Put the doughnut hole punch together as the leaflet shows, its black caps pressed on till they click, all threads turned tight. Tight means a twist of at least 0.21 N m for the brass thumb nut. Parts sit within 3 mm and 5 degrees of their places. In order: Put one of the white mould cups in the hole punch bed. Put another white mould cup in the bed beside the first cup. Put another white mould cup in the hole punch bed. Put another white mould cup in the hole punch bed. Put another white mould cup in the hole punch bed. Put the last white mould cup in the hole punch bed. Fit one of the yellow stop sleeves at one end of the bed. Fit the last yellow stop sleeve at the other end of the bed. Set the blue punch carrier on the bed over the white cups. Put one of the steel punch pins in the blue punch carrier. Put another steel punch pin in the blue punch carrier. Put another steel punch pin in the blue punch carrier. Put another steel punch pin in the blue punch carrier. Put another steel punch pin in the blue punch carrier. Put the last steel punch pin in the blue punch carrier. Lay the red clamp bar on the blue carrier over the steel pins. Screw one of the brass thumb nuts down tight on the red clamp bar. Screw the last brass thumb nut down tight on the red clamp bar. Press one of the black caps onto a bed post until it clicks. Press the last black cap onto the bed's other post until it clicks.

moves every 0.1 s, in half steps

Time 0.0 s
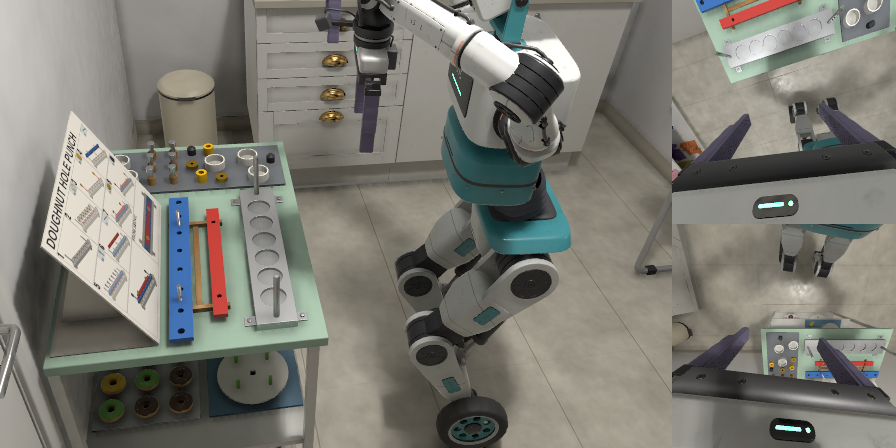C540 R503647604500600500506500400128e556594657 L520659517500600500494500600128e575607468

hold
B502500504
B507500513
B513500526
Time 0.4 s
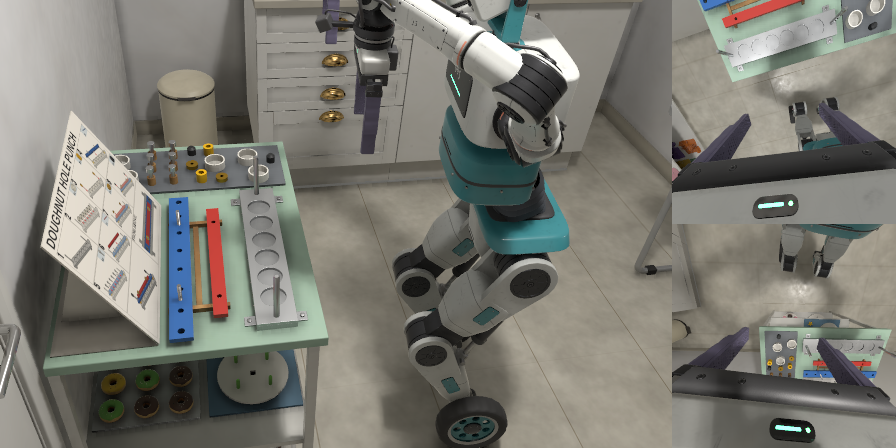C540 R501647601500600500509500400128e553594656 L520658515500600500491500600128e576607467

B519501539
R498500496 B525501551
L501500497 B529502560
B533502566
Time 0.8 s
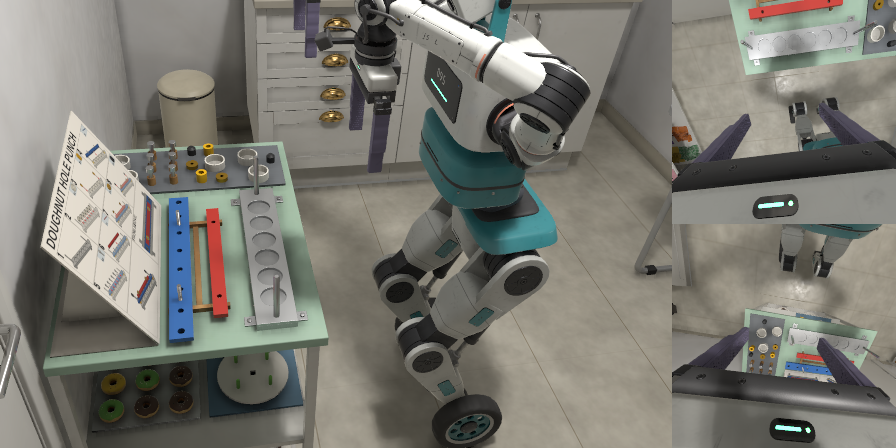C540 R487647581500600500525500403128e532594644 L521659499500600500475500597128e583607462

R499502498 L501500497 B535502570
B535502572
B535502572
B534502569
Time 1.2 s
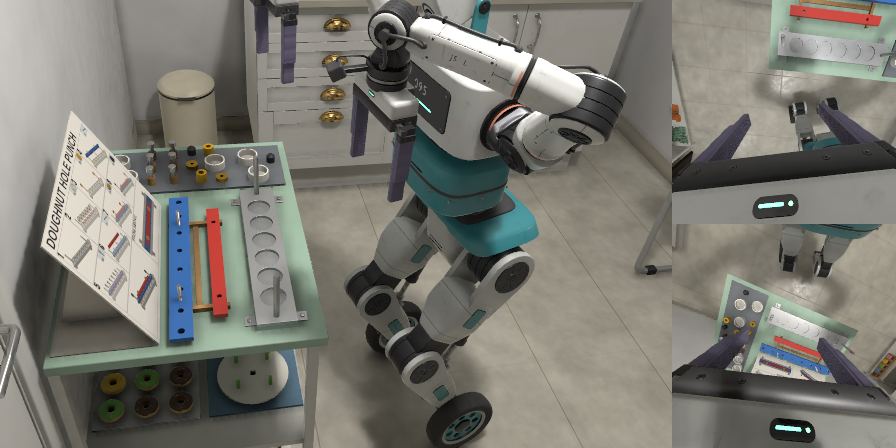C540 R475647551500600500546500411128e504594622 L526659478500600500454500589128e594607456

B531502563
B527502555
B522501546
R501498502 L501500502 B517501535
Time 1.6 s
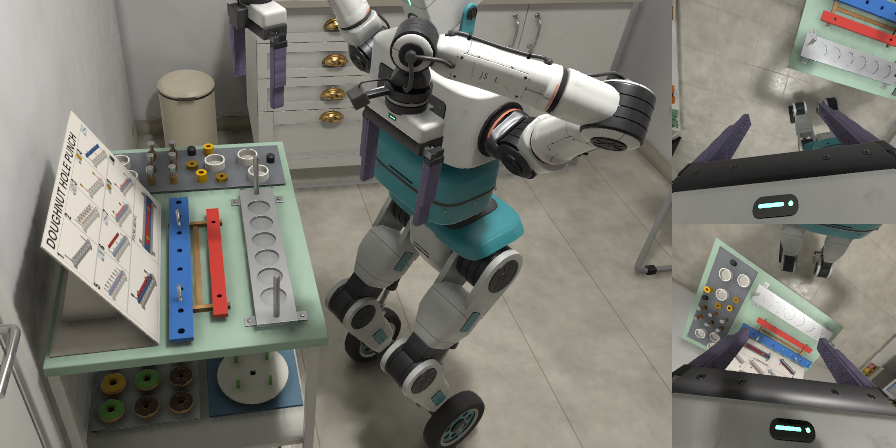C540 R470647527500600500560500420128e486594601 L532659464500600500440500580128e604607453

L499500503 B511501522
B504500509
R500500504 L499498503
hold
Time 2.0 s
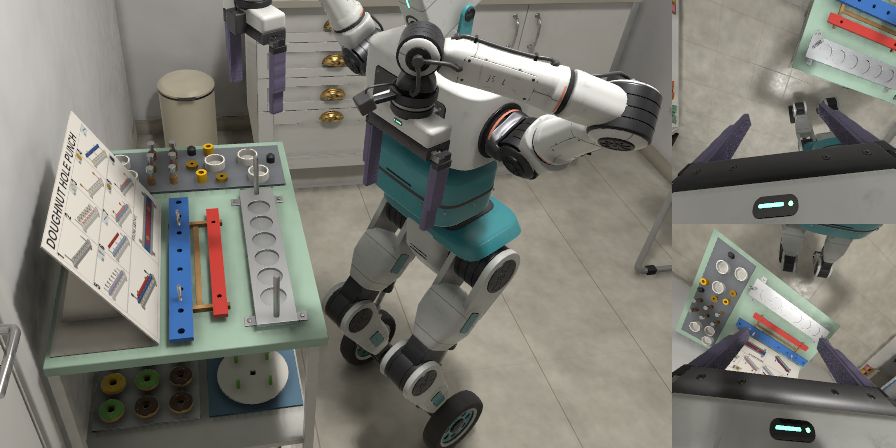C540 R469647524500600500562500421128e482594596 L533658462500600500438500578128e606607452

L500500500
hold
hold
hold
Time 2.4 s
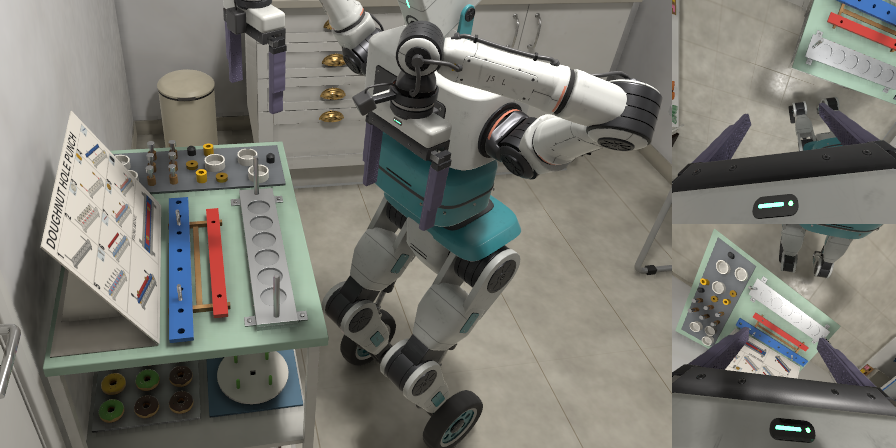C540 R469647524500600500562500421128e482594596 L533659462500600500438500578128e606607453

R495510509500512500500e489506510 L509504481
R492520517500524500460e479512521 L518508459
R487528524500530500460e470520529 L527510439
R484534532500536500460e470520536 L533510428
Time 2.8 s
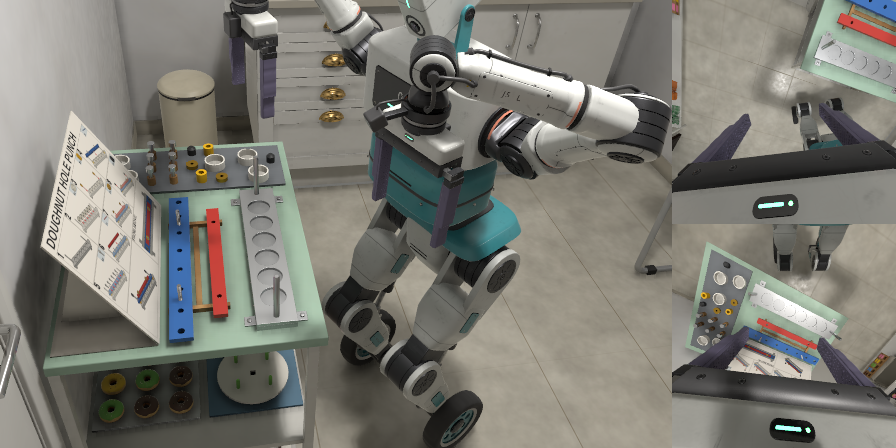C540 R467652528500600500546500411128e478596600 L538660451500600500438500578128e610610450

R484540536500538500500e470522540 L534512425
R482542537500538500500e475522540 L534512425
R482542537500536500500e478520539 L533512423
R482542537500536500460e476524540 L535512422
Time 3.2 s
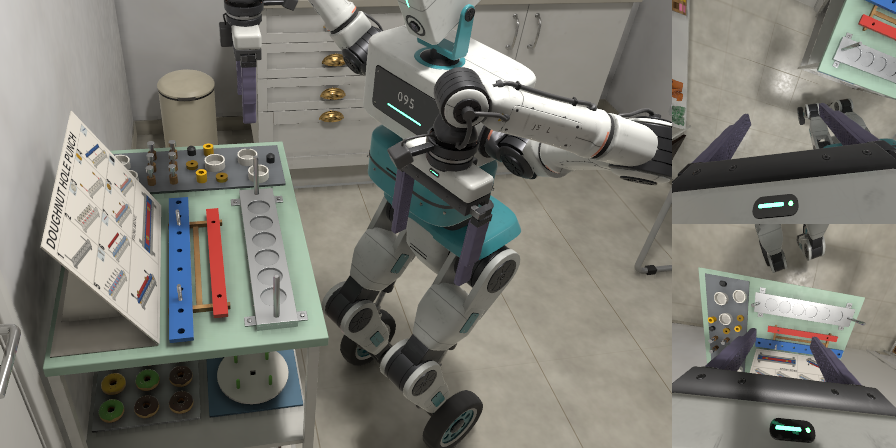C540 R463661536500600500518500402090e472601610 L546663434500600501438499579128e616617447

R480542538500538500461e476528538 L535512424
R480542538502538499500e476534538 L534512425
R482542537502538499500e481530535 L533512428
R482542537500538500500e482530537 L531512433
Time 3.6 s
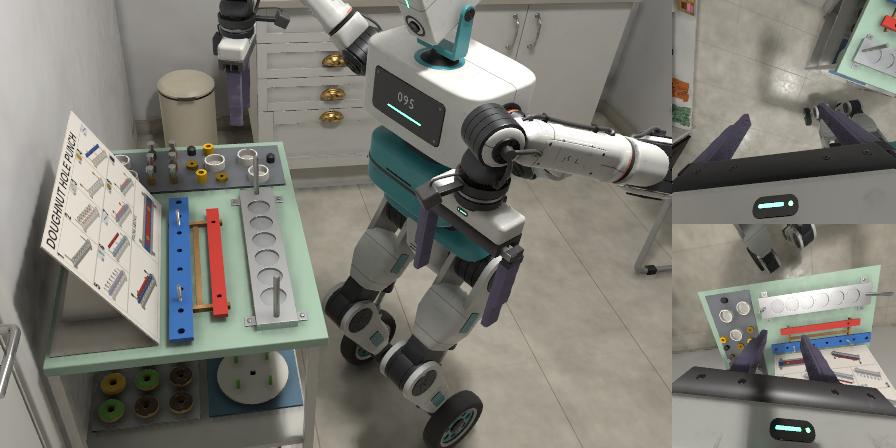C540 R459671545500600500488500401062e467608618 L553666418500600501438499578128e619622444

R482542537500536500500e481534540 L525510444
R480542538500536500500e486532537 L516506459
R480542538500538500500e486538537 L508502479
R482542537500538500500e486538537 L503500492
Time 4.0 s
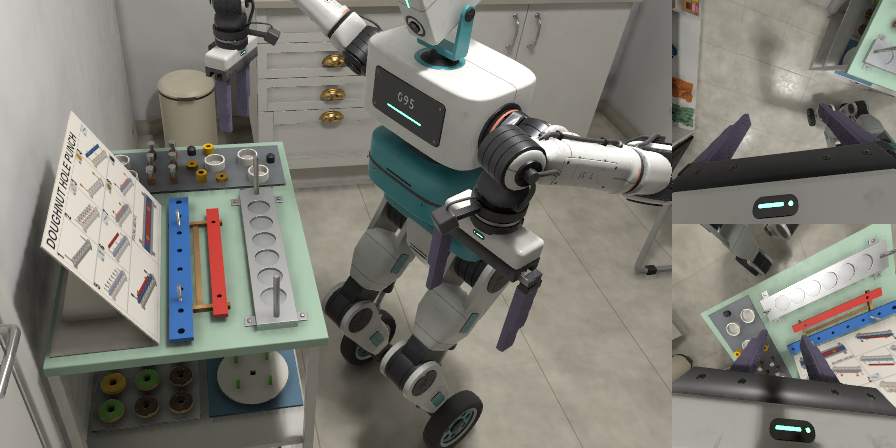C540 R454680553500600500460500408062e463616627 L557667410500600501438499578128e619624444

R482542537500536500500e490536535
R480542538500536500500e489542534
R480542538502538499500e492542535
R482542537500538500500
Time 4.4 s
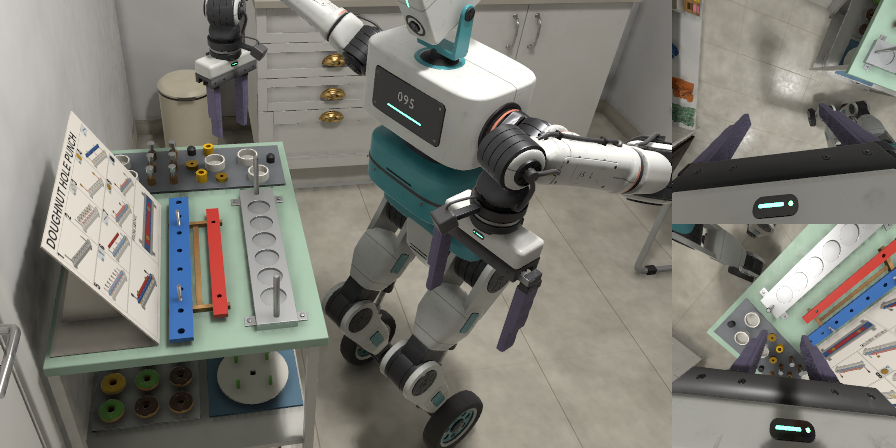C540 R450690561500600500435500424062e461625635 L557667410500600500438500578128e619624444

R482542537500536500500e498540534
R480542538500536500500e497544532
R480542538500538500500e501542530
R482542537500538500500e503544530
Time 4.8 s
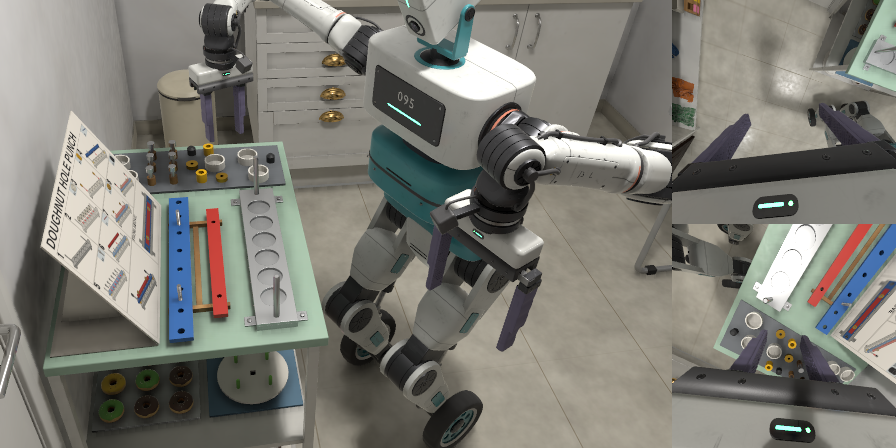C540 R446699570500600499416500446062e461634643 L557667410500600500438500578128e619624444

R482542537503538501500e503546530
R480542538503538501500e507538530
R480542538500536500500
R482542537500536500500
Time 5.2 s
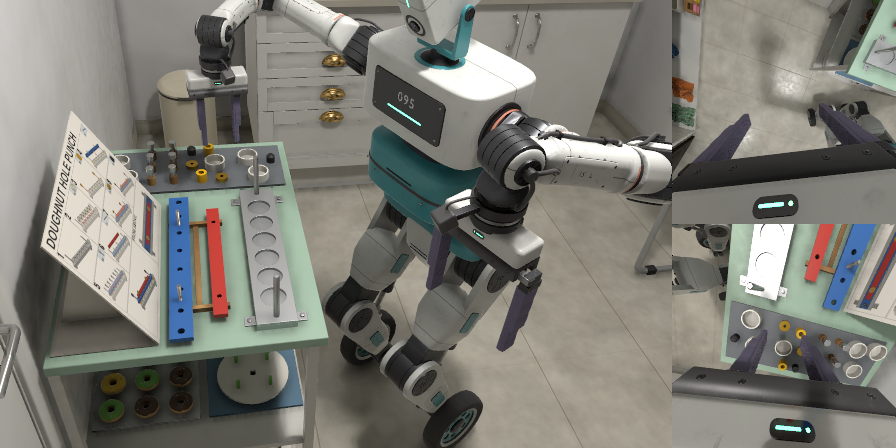C540 R442709578500600500404500472062e463643650 L557667410500600500438500578128e619624444

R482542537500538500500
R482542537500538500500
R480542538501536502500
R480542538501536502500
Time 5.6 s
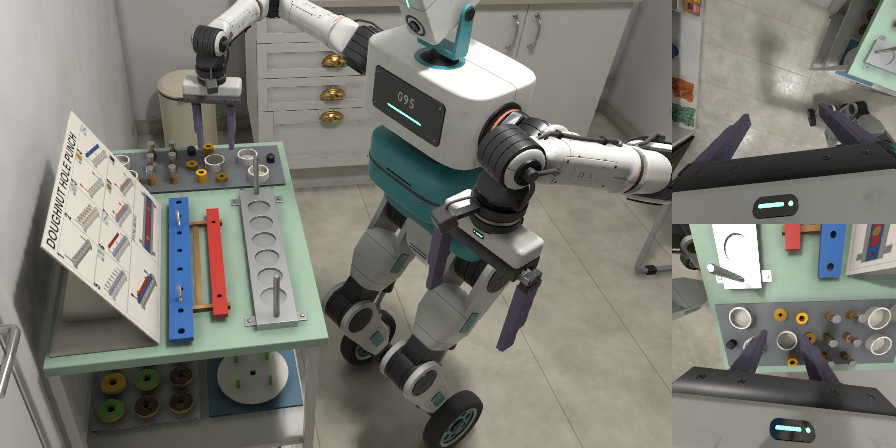C540 R437719587500600500400500501062e466650655 L557667410500600500438500578128e619624444

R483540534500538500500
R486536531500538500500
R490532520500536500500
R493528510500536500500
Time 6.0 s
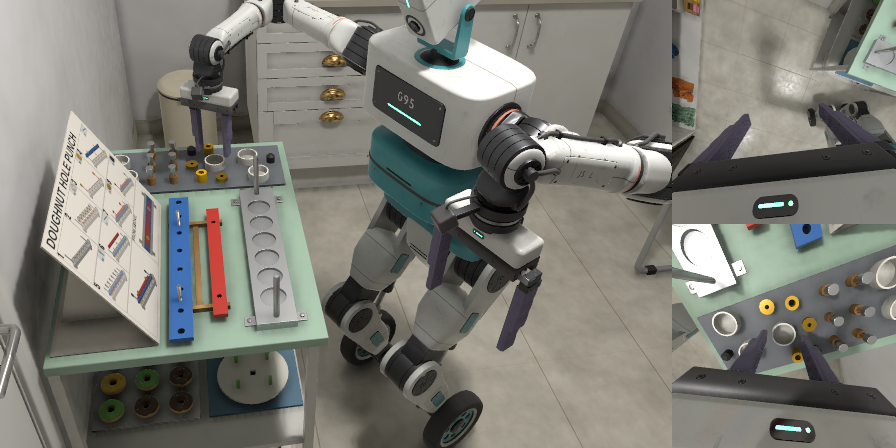C540 R434726592500600500405500530062e469655659 L557667410500600500438500578128e619624444

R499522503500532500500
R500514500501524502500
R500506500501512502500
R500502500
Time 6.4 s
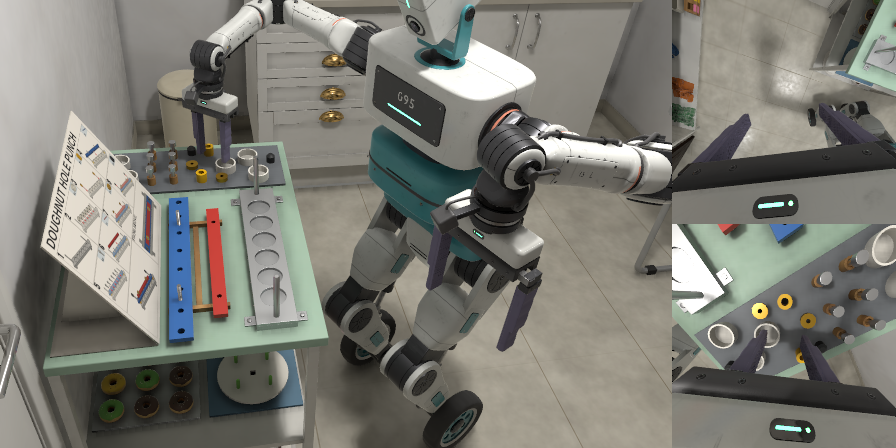C540 R434729593500600500410500544062e469656659 L557667410500600500438500578128e619624444

hold
hold
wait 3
R517492494
R533484489
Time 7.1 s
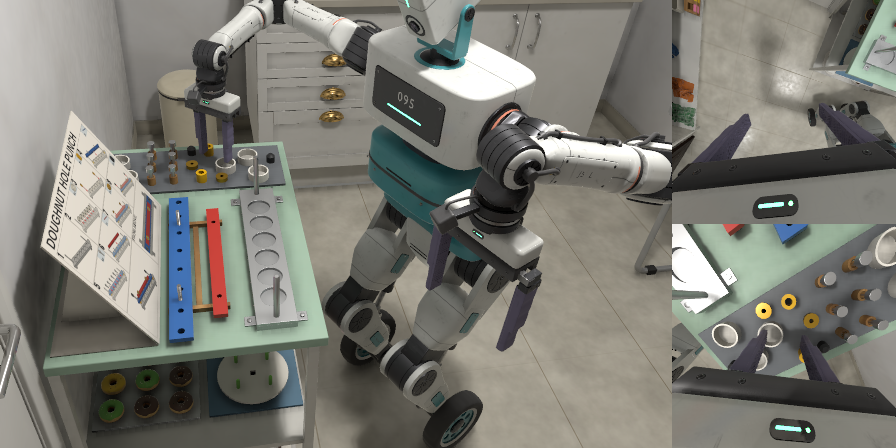C540 R437728592500600500410500544062e469656659 L556667410500600500438500578128e619624444

R536488488
R530496488
R516508492501500497500
R505516497
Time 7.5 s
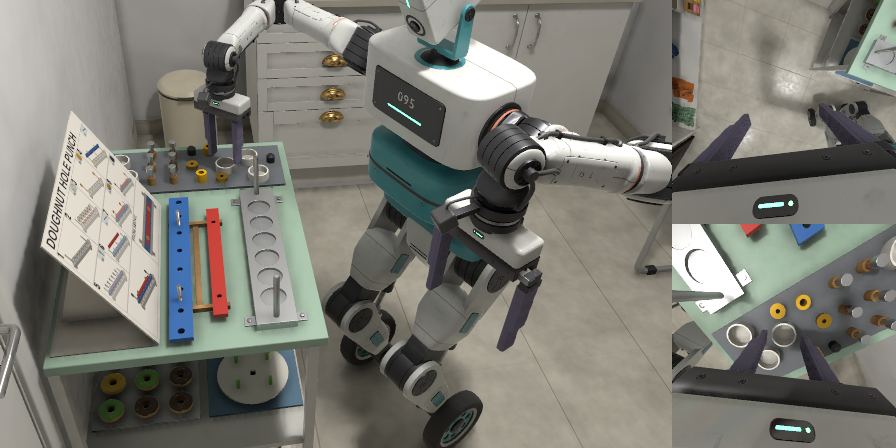C540 R442728590500600500410500544062e469656660 L557667410500600500438500578128e619624444

hold
hold
R500500500
hold
R500504500
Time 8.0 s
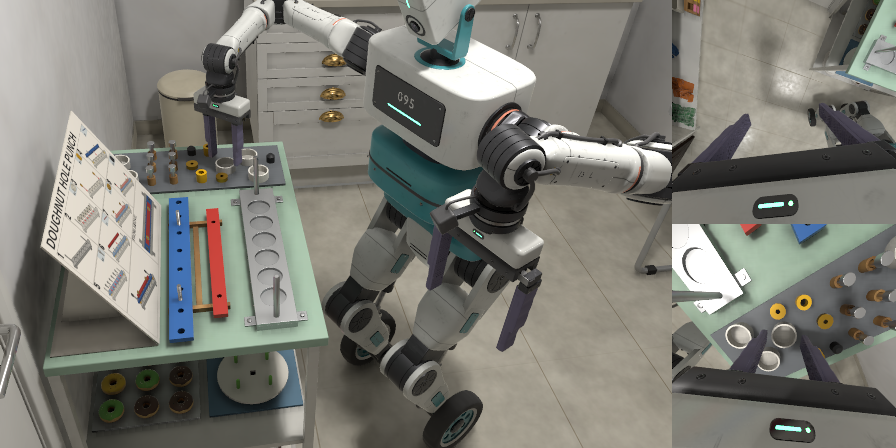C540 R442729590500600500410500544062e469656659 L557667410500600500438500578128e619624444

R500518500
R500530500
R500524500
R500514500
